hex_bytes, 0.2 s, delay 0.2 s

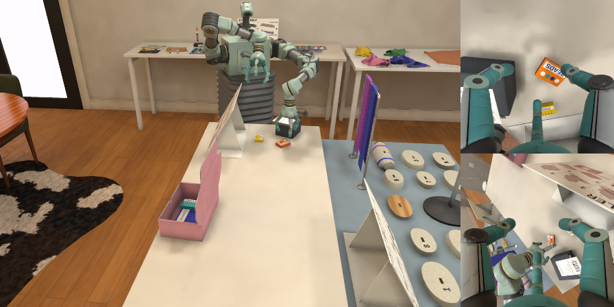R 123 593 1867, -11 72 -69, 11 69 71, 80, tips 0 -48 147, 41 24 146, -41 24 147. L 295 866 1809, 0 100 0, 7 0 -100, 86, tips 0 51 147, 44 -26 147, -44 -25 147. Base. Camera 942, -1 48 87, 100 2 0

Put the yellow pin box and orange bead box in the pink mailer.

8027FE8058008008006F08008008008008008008008008007E98209038008008007B58007CF8007E181D80081F810800800800800
